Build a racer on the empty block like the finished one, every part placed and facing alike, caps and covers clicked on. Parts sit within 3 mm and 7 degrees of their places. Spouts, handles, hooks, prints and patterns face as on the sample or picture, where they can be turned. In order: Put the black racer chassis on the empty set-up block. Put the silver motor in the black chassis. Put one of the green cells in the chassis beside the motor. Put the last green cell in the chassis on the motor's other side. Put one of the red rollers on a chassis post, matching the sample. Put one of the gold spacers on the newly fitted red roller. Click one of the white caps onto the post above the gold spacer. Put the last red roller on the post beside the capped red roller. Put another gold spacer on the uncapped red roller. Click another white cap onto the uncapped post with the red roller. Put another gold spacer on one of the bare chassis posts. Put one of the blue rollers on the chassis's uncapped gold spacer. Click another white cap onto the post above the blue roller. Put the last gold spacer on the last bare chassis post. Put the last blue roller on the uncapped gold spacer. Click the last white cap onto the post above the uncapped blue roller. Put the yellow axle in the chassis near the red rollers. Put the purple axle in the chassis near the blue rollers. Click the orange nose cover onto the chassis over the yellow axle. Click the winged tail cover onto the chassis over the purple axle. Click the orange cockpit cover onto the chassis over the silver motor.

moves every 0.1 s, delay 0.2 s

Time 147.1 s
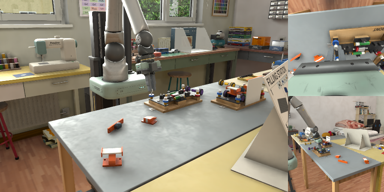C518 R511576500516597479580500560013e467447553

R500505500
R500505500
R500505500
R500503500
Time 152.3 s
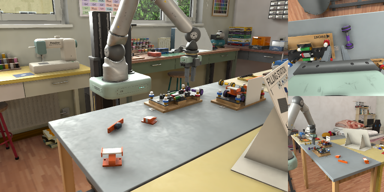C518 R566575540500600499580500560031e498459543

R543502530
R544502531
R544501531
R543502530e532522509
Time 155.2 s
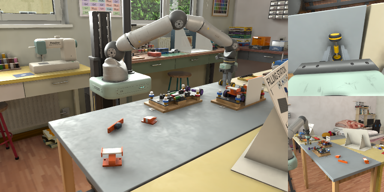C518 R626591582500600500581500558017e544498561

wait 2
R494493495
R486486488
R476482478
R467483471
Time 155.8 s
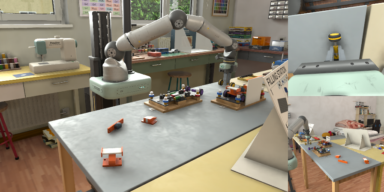C518 R625590581500600500581500558013e544497560

R462483467e470467476
R462484467500499501500e469470477
R462485467
R462485467
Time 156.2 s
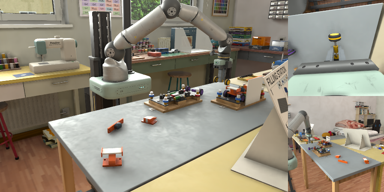C518 R609582568501600500581499558013e529480549

R461485466
R462486466
R462486467
R461485467
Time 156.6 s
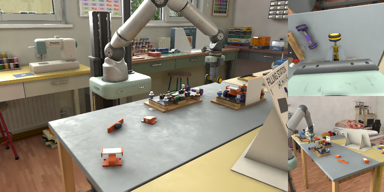C518 R593575553500600500581500559013e514468543

R461485466500499500500
R462485466e465483495
R462485467e466485497
R462487466
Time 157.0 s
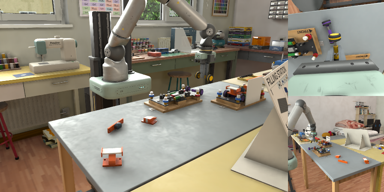C518 R576569538501600500580499560013e498459541

R462492466
R463500467
R469518474
R478533481
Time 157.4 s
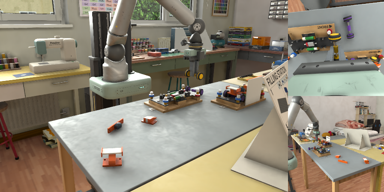C518 R561564525501600500580499560013e488455541

R489534489499499501500
R495526495
R498514500
R499504500
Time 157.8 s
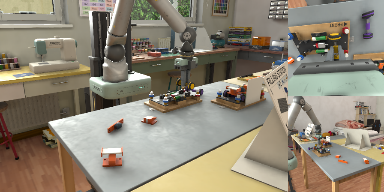C518 R551575516500600500580500560013e487456537

hold
hold
R501502500
R501504500
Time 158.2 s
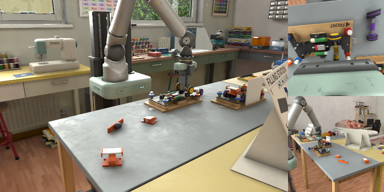C518 R550579516500600500580501560013e488457535

R500505500
R500505500
R500508500
R500512500
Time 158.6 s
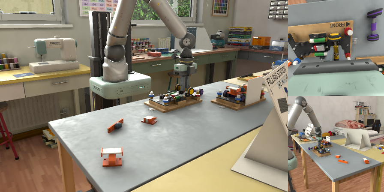C518 R551581516500600500580500560013e489458535

R500510500
R500506500
hold
R500501500
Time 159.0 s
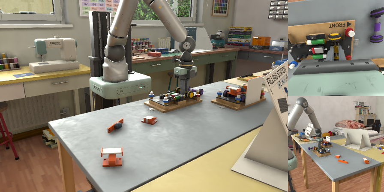C518 R551585516500600500580500560013e492460533

hold
hold
R500500500500500499511
hold
R500500500500500500500
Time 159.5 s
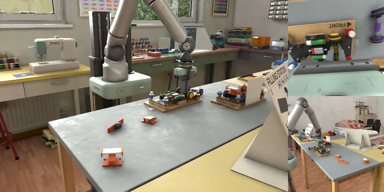C518 R551585516500600500580500560025e492460533

hold
hold
hold
R500490500
R501481502
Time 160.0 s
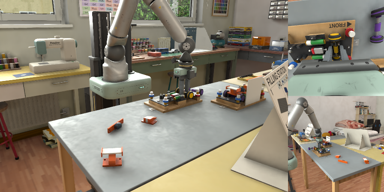C518 R551585516500600500580500560024e492460533

R506478511500497500500
R514481523500494500500
R522487536500493500500e506498510
R527495543500493500506
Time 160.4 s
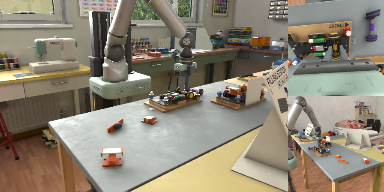C518 R553578519500600500578500563024e489457538

R529501546501494500500
R528505545501494500500
R521509534500494500500
R514512523500495500500
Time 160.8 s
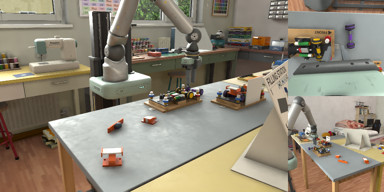C518 R563576536500600500572500569030e494458540

R507508511500497500500
hold
hold
hold
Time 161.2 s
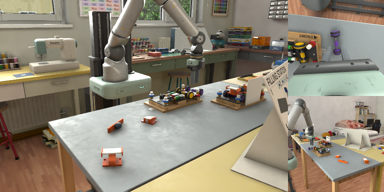C518 R569580547500600500567500574030e502461542

hold
R500508500
R499517500500499500500
R500522500
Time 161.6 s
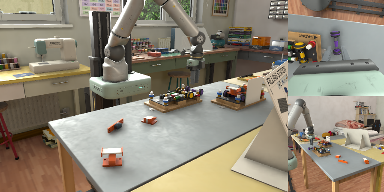C518 R569580546500600500567500574030e502461542

R500522500
R500517500
R500511500
R500505500
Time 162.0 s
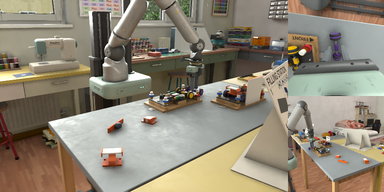C518 R569589546500600500566500575030e507464540

hold
hold
R500500500500500500470
hold
hold
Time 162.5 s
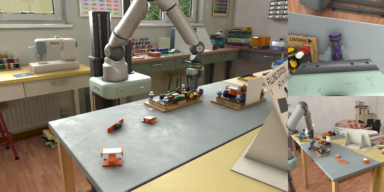C518 R569591546500600500566500575030e509466539

hold
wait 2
R499488499500501500500
R497475497
R491464491500502500500
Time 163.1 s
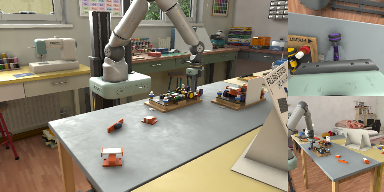C518 R569591546500600500566500575013e507465540

R485459483500503500500e465481504
R478463475500504500500
R472471468500504500500
R469479464500503500500
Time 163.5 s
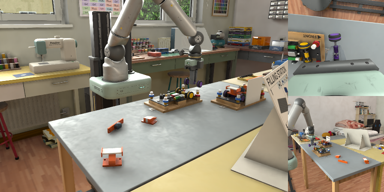C518 R565577542500600500568500573013e497458542

R466484462500503501500
R466486461500503501500
R466486461500503500500
R465487462500503500500
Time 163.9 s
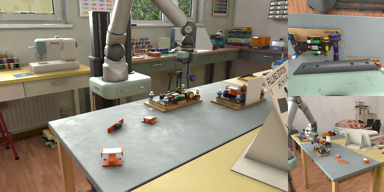C518 R550566525500600500573500569013e480451546

R466489462500503500500
R467498462500503500500
R469510464500504501500
R477528473500504501500
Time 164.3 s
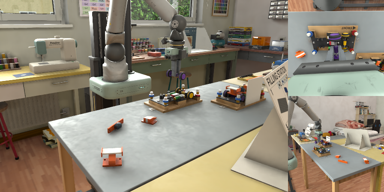C518 R535561508501600500576499565013e473449547

R486540484499503500500
R493538493499502500500
R497527497500502500500
R500514499
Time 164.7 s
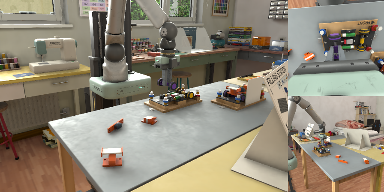C518 R526574498500600500579500561013e475453537

R500504500
hold
R500500500
hold
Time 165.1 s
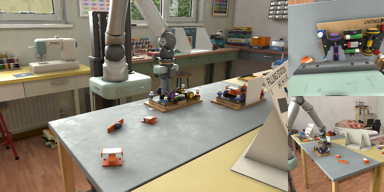C518 R526579497500600500580500560013e476455534

R500502500
R500504500499500500500e498502496
R500505500e499502495
R500505500e501502496
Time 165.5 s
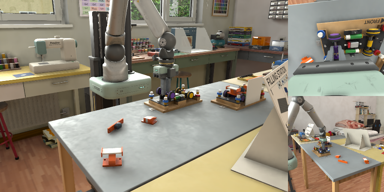C518 R526580497500600500580500560013e476455533

R501508500e503503495
R500512500e505505493
R500510500
R500506500
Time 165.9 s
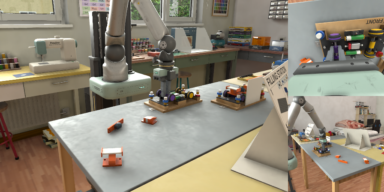C518 R526584497500600500580500560013e477457531

hold
R500501500
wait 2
R500501500500500500511
hold
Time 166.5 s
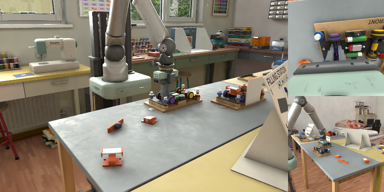C518 R526585497500600500580500560013e478457530

hold
hold
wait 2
R500491500
R500482499
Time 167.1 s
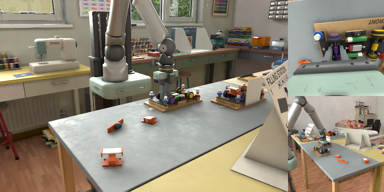C518 R526586497500600500580500560024e478457530

R498477495500497500500
R495477489500493500500
R489482476500491500500
R484489464501490500516
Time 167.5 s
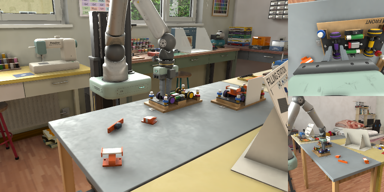C518 R526578496500600500578500563024e474454534

R482497457501490500500
R481502456500491500533
R480505456500492500500
R480507456499492500516
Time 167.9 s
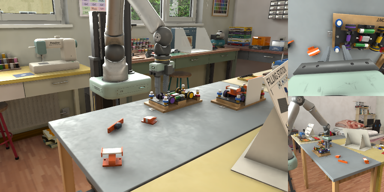C518 R519574480500600500568500574054e469457527

R482511458499491500500
R484515462500490500500
R488517473500492500500
R493515485499494500500
